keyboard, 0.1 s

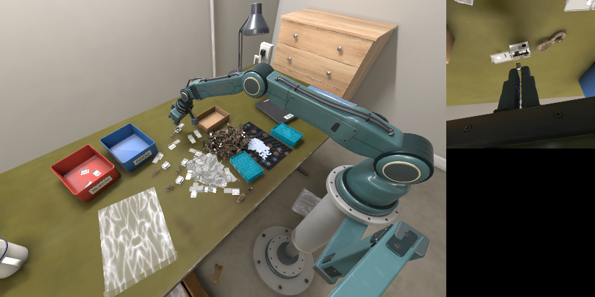R -227 570 678, -43 87 25, -51 0 -86, 5. Camera 1364, 0 75 66, 100 0 0

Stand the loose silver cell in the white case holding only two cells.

> f4
